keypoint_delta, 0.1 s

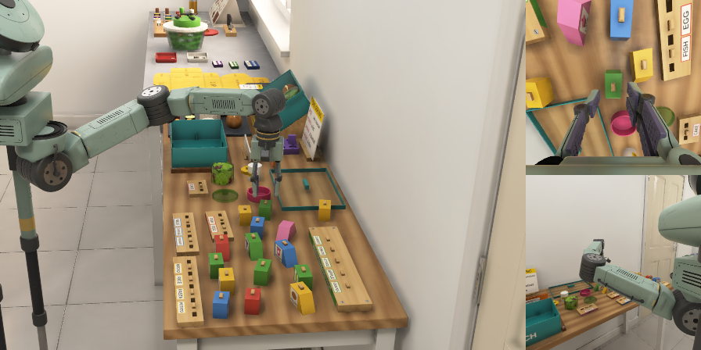R 32 844 1841, 0 100 0, -100 0 9, 44. Base. Camera 926, 1 40 92, 100 -3 0

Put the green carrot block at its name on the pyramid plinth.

R501516499
